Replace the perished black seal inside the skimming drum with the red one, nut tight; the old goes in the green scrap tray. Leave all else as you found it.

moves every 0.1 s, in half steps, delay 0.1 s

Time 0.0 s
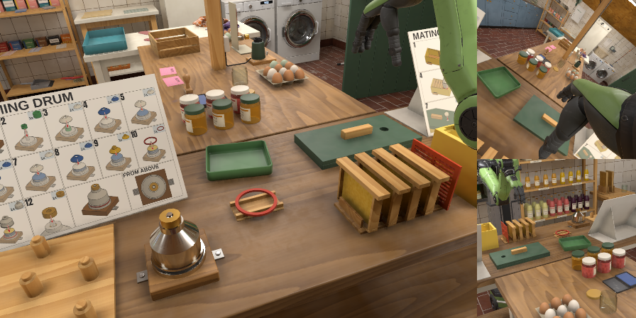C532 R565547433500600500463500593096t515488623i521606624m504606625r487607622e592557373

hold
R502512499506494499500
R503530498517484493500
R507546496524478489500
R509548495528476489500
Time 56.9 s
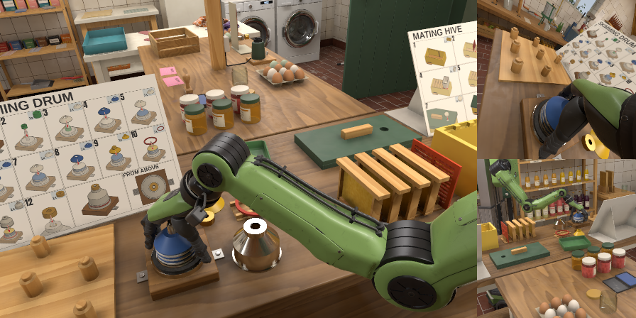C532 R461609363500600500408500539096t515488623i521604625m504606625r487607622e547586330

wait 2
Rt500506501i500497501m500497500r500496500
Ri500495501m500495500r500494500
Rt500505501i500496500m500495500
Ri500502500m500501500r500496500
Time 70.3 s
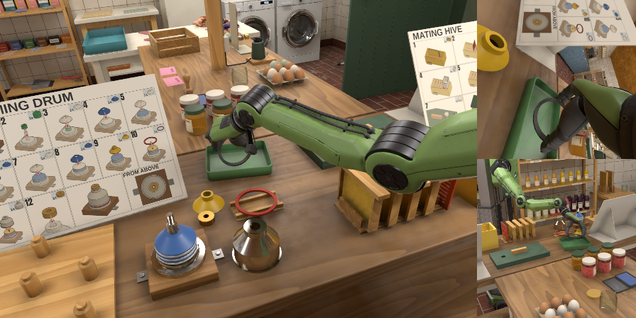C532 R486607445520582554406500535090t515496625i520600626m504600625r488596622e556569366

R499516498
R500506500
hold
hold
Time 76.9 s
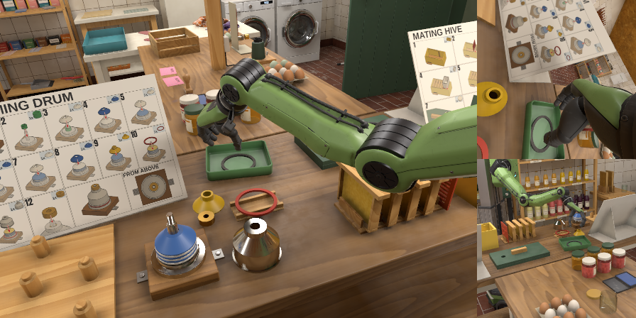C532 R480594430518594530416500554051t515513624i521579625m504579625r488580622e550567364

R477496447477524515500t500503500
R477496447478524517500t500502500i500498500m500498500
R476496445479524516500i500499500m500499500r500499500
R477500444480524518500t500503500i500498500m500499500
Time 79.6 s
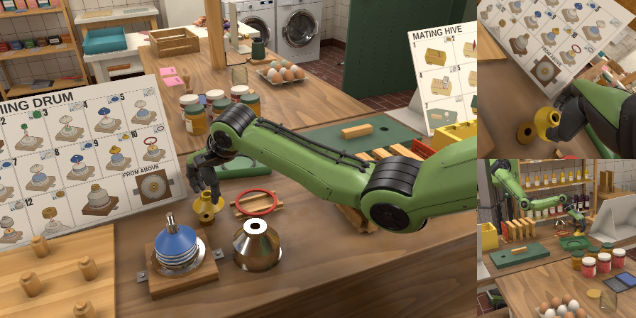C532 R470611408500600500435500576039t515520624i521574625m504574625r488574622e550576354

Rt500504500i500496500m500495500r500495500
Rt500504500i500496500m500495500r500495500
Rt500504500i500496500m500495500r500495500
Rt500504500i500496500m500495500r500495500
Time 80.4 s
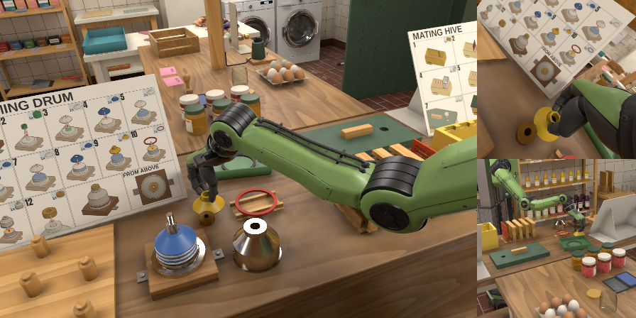C532 R470611408500600500435500576023t515527625i521565625m504564626r488561622e550576354

Rt500505499i500499500m500498499r500498500
Rt501511498i500497499m500497499
Rt501513497i500497498
Rt500511497i500495498m500496498
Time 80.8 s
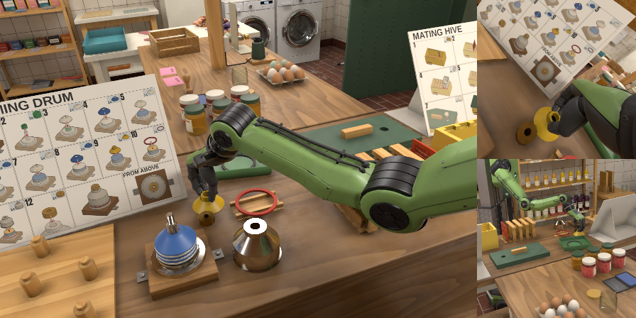C532 R470611408500600500435500576021t516529625i521565625m504565626r488559622e550576354

Ri500493498m500494498r500499500
hold
hold
R500498500
R500496500
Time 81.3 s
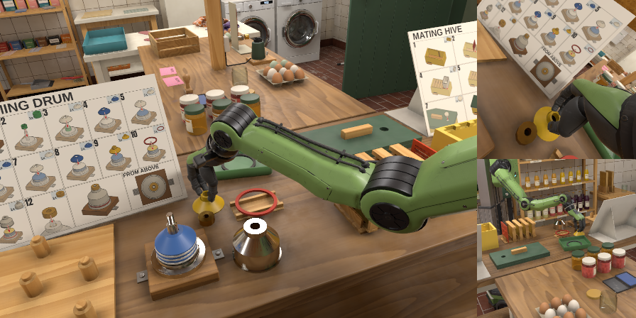C532 R470611408500600500435500576021t516528624i522564625m503564625r488558622e550576354

R500492500
R500488500
R500474500
R500456500500502500500
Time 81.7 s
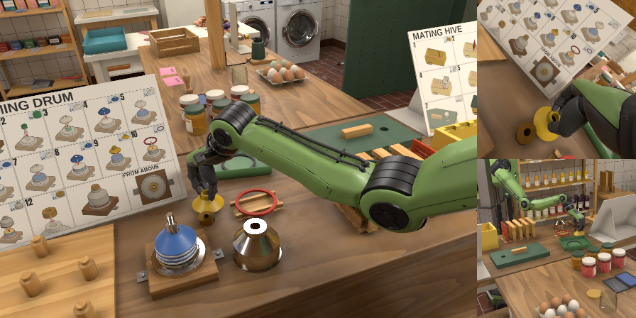C532 R471610408500600500435500576021t516528624i522564625m503564626r488558622e550576354

R500430500
R499412498500502500500
R498398492
R495394482499498498500
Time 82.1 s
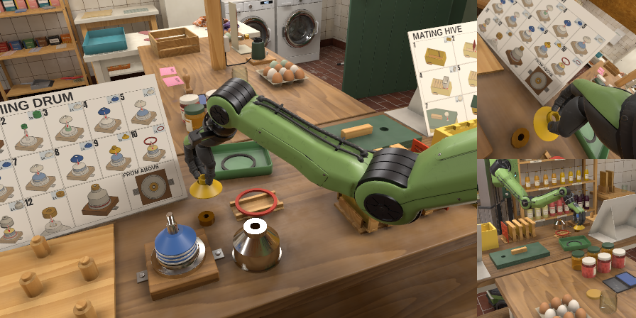C532 R470595408500600501436499577021t516528624i522564625m503564626r488558622e547571356

R491400459499490498500
R485416433499482498500
R481444410500476500500t500512497i499494499m501495498
R476468396500470500500t500513496m501494498
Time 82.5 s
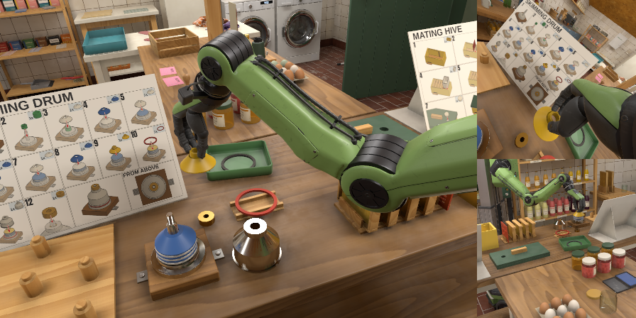C532 R468575395500600500428500569021t516529624i521564625m504564626r488558622e541568353

R476488387499466498500t500515496i499492498
R474494388499464498500
R475500395499466498500
R479506406500468500500t500512497i500493498
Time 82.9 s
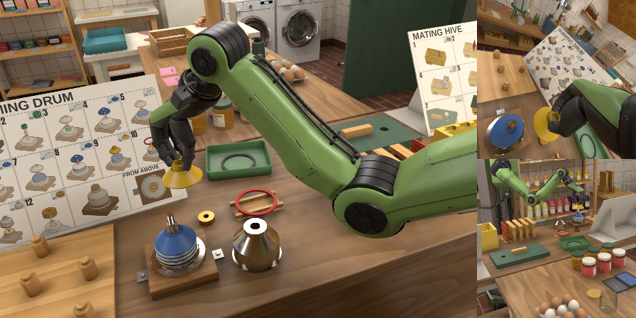C532 R463573373500600500413500550020t515529624i521564625m504564626r488558622e536572342

R485522433500478500500t500510498i500494498m500494498
R491540459498488501500
R495544482
R498534492500498500500m501495498
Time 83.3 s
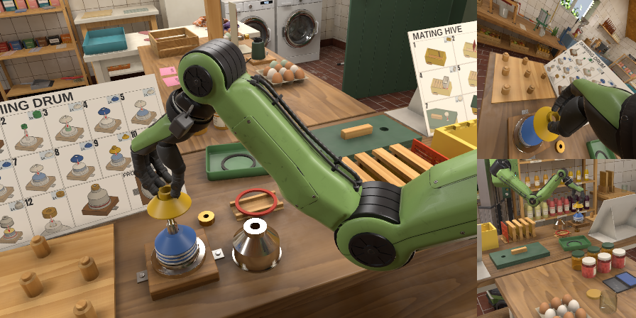C532 R461578364500600500408500540021t515528625i521564625m504563626r488558622e537576335

R499518498
R499506498500500500500
R500500500
hold
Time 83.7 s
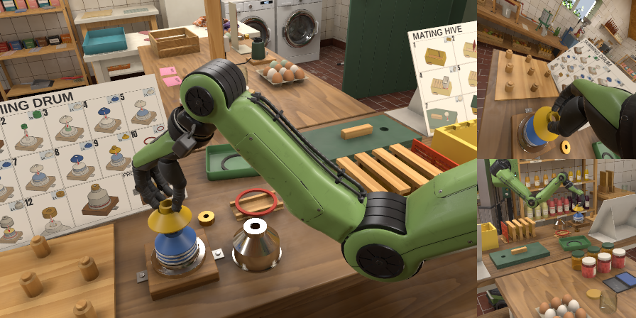C532 R461582364500600500408500539021t515528625i521564625m504564626r488558622e538577334

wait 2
R500502500
R500506500
R500510500
R500512500
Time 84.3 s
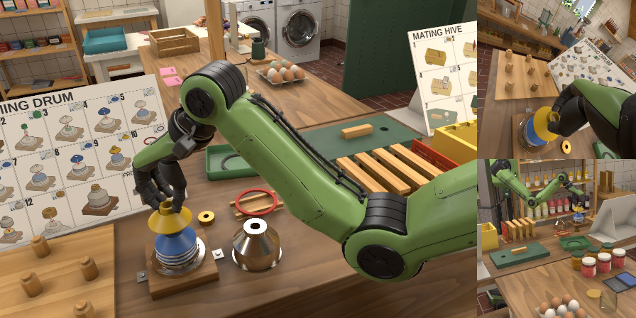C532 R461583364500600500408500539021t515528625i521564625m504564626r488558622e538578334

R500512500
R500510500
R500510500
R499512498
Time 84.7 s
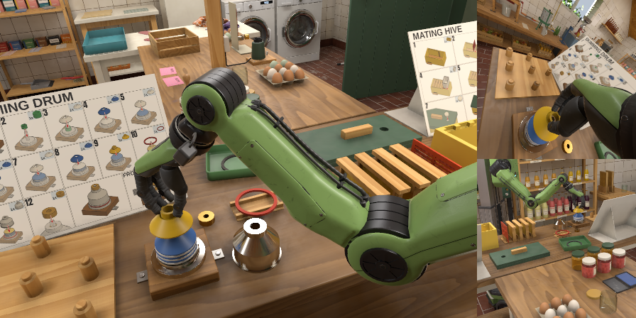C532 R461585364500600500408500539021t515528625i521564625m504564626r488558622e539579334

R499512498
R499512498
R500512500
R500512500
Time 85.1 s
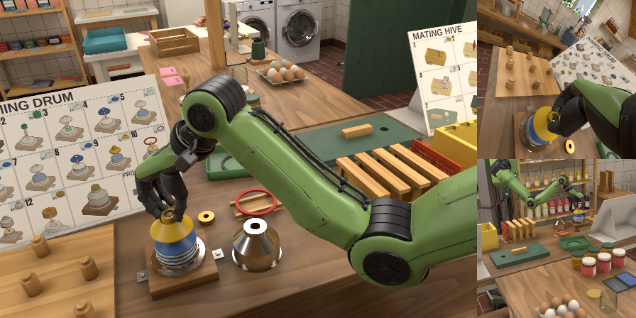C532 R461588363500600500408500539021t515528625i521564625m504564626r488558622e540580333

R500512500
R500512500
R500512500
R500512500
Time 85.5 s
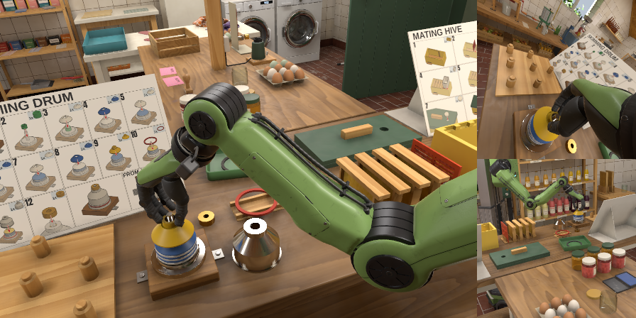C532 R461590364500600500408500539021t515528625i521564625m504563626r488558622e541581333

R500512500
R500512500
R500512500
R500512500
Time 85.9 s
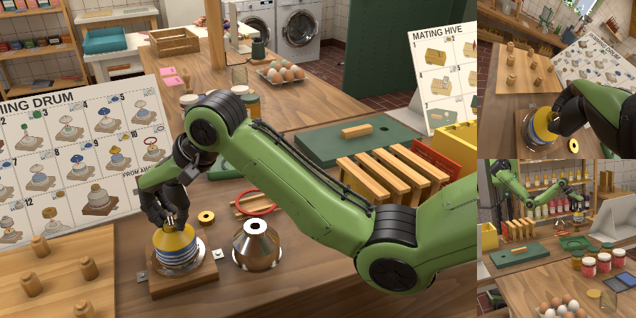C532 R461593364500600500408500539021t515528625i521564625m504563626r488558622e542581332

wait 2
Rt501510498i499496499m500496499
Rt500503500i500499500m500499500
Rt500499500i500501500m500501500r500501500
Rt500498500i500502500m500502500r500503500
Rt500497500i500503500m500503500r500504500
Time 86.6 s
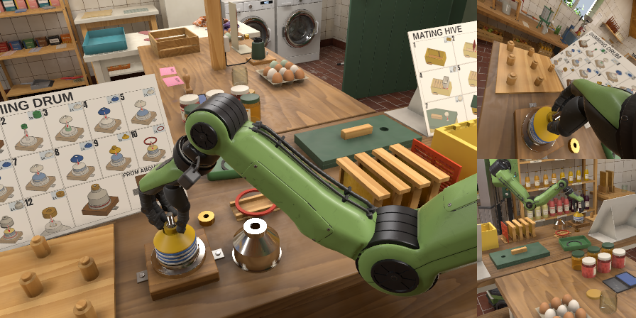C532 R461593364500600500408500539023t515527625i521565625m504564626r488559622e542582332

Rt500496500i500504500m500505500r500505500
Rt500490499i500512500m500514500r500513500
Ri500510500
Rm500507500r500512500
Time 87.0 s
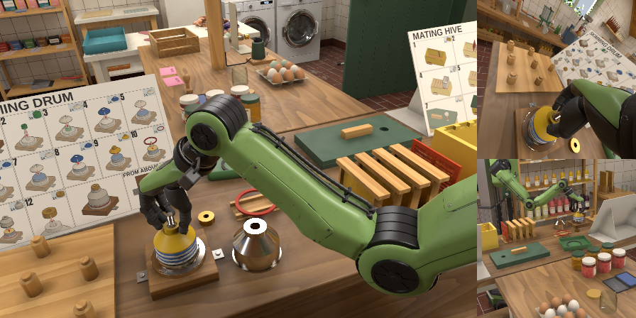C532 R461594364500600500408500539040t515519625i521574625m504574625r488570622e542582332

hold
hold
hold
hold
R500472500t500496500i500504500m500504500r500504500
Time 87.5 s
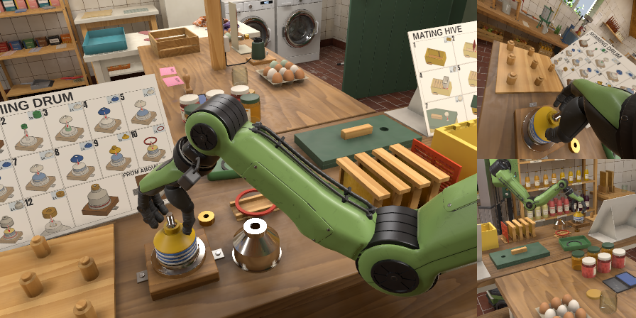C532 R461594364500600500408500539047t515516624i521578625m504578625r488578622e542582332

R504444503t500488500i500512500m500512500r500513500
R513420515500506500500t500480500i500519500m500520500r500519500
R528420530500514500500t500477499i500523499m500523500r500520500
R547440551500524500500
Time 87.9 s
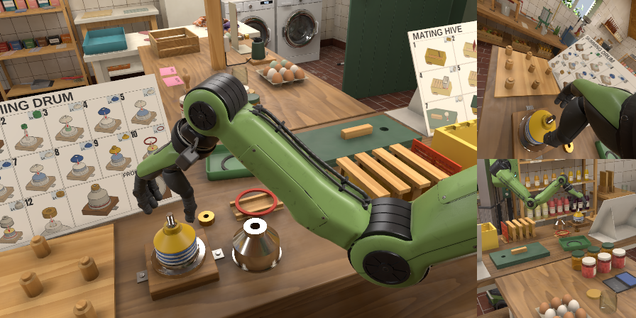C532 R463582366500600500409500542080t515499624i521595626m504595626r488595622e539577336

R563470568499532498500r500509499
R569492574499538498500
R568500572500538500500
R567504570500538500500
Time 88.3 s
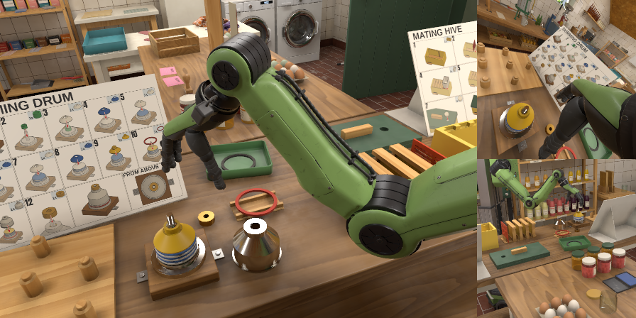C532 R477576380500600500423500564096t515488623i521605625m504606626r488607621e546578347

R564504569500538500500
R563506568499538498500
R562512569501536497500
R560530565502536499500
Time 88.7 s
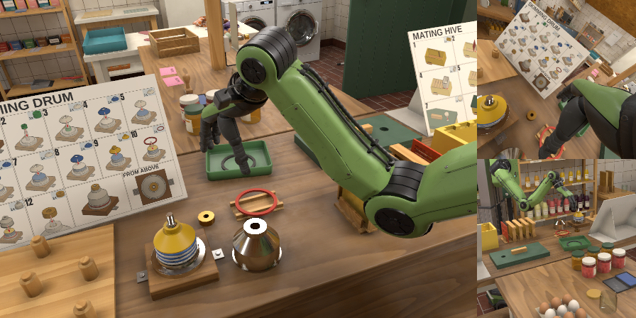C532 R488577392500600499441500581096t515488623i521605625m504606626r488607621e555578356

R553550557500532500500
R538570538500522500500
R521580520
R509576508
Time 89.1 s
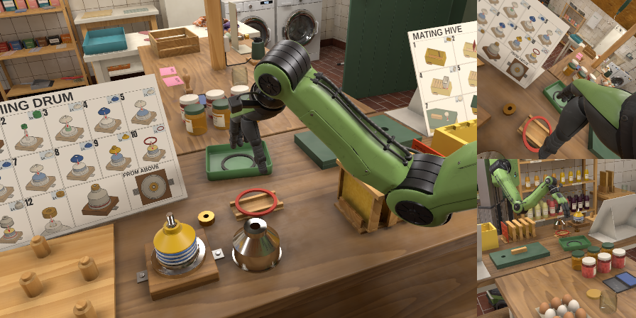C532 R497588402500600499457501590096t515488623i521605625m504606625r488607621e566582359

R504564503500498500500
R500550500500496500500
R499536498
R500520500
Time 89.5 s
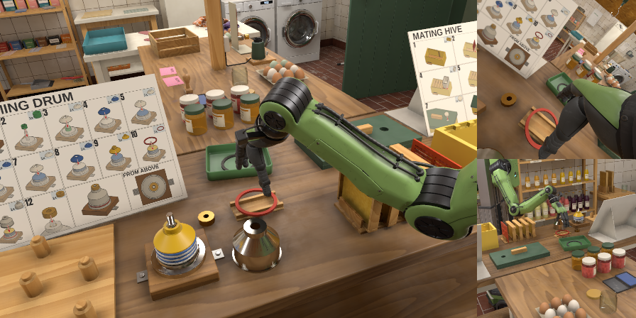C532 R497601403500600500456501590096t515488623i521605625m504606625r488607621e570585356

hold
R500500500
hold
hold
R500520500501498502500
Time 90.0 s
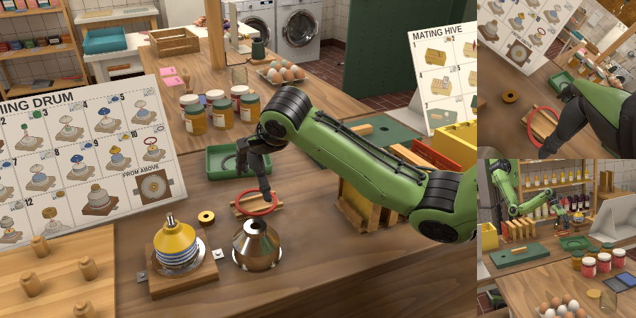C532 R497602403500600500456500590096t515488623i521605625m504606625r488607621e570586356

R502540499501496502500
R502552499500494500500
R500544500
R499534498500496500500
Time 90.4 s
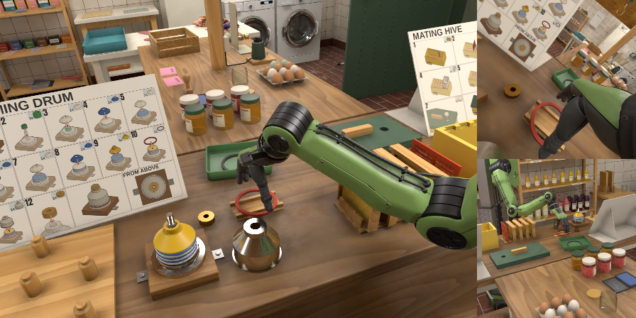C532 R498611403500600500453500588096t515488623i521605625m504606625r488607621e573588354

R501524497
R502512499
hold
R500500500
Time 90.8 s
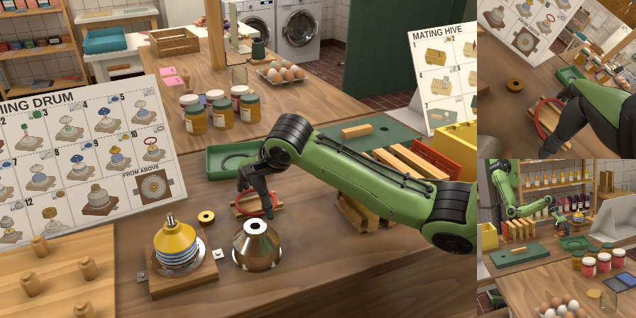C532 R498614403500600500452500588096t515488623i521605625m504606625r488607621e574589353

hold
Rt500504501i500496501m500496500r500495500
Ri500495501m500495500
Rt500506501i500497500r500495500
Rt500503501i500505499m500501500r500496500
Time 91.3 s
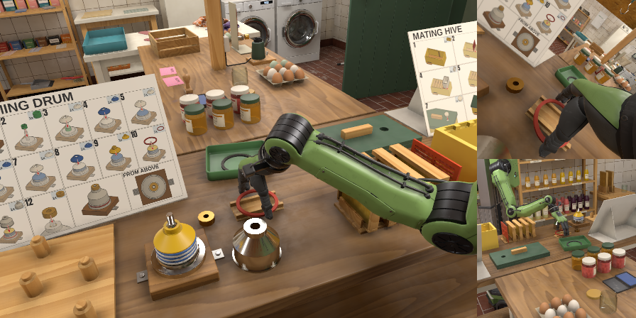C532 R498614403500600500452500588093t515492624i521597627m504602625r488602621e574589353

Rt500507502i500504499m500501500
Ri500503499m500499500r500499500
Rr500499500
hold
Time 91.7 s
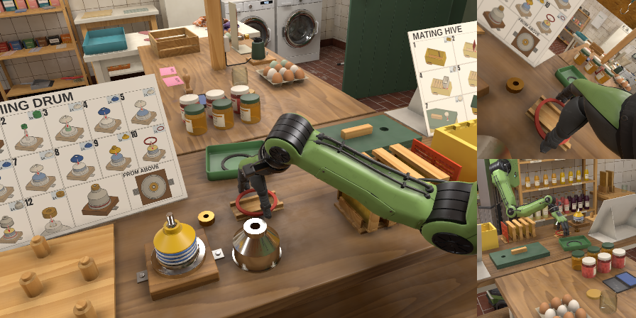C532 R498614403500600500452500588089t515497626i521599626m504601625r488599621e574589353

Rt500502500r500499500
hold
hold
hold
R500498500t500501500r500499500
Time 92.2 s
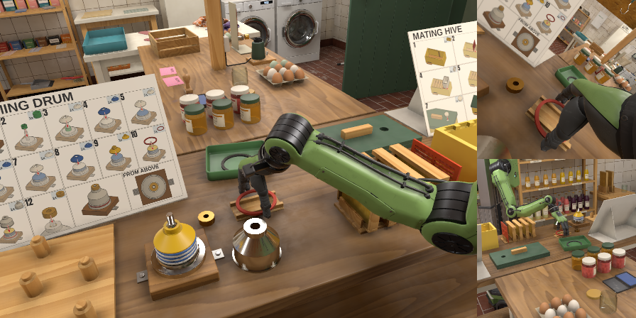C532 R498614403500600500452500588086t515498625i521598627m504601625r488598621e574589353

hold
R500496500i500502499
R500496500t500501500
R500492500
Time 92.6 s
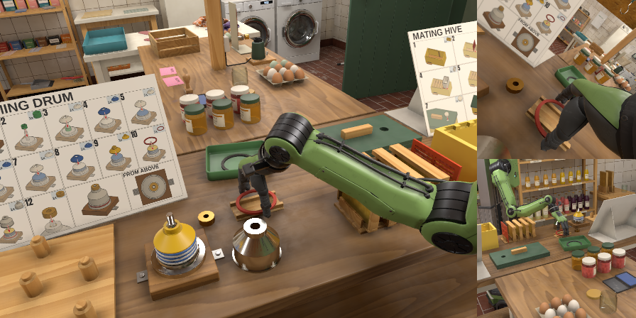C532 R498614403500600500452500588085t515499625i521596627m504601625r488597621e574589353

R500478500500502500500
R500458500500504500500t500502500
R498432501500506500500
R498412501500508500500m500499500
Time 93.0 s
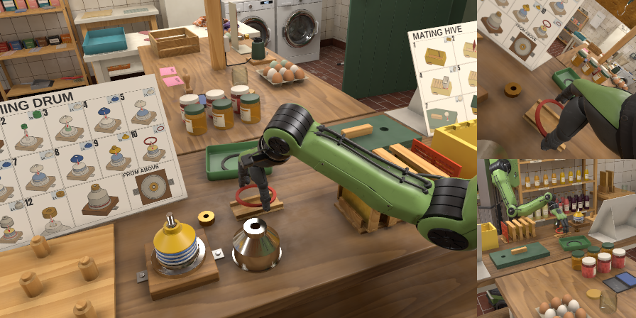C532 R498604403500600500455500589084t515500625i521596627m504601625r488597621e572587355

R499398498500506500500r500499500
R496394493i500503499
R481402479499492498500m500499500
R464418461499480498500
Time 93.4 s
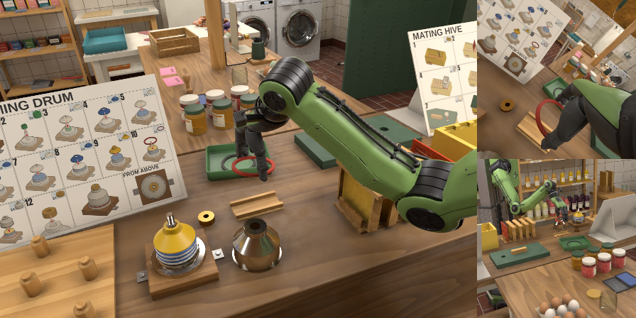C532 R496585401500600500455500589083t515500625i521595627m504600625r488597621e564580359

R448448444500470500500
R441474437500464500500t500501500
R438492431500462500500
R436496431500460500500r500499500
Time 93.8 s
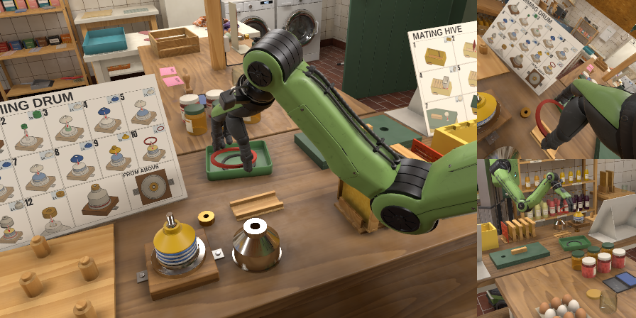C532 R484578388500600500433500574082t515500625i521595627m504600625r488597621e553579353

R435498429500460500500
R434498427500462500500
R430496425498462501500i500503499
R429500423500462500500
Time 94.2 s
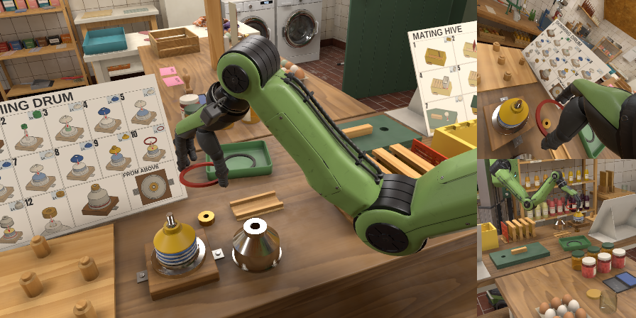C532 R472578375500600500417500556082t515500625i521595627m504600625r488596621e543578343

R437514430500466500500t500501500
R449534442500474500500
R469550465498486501500
R487556485t500502500
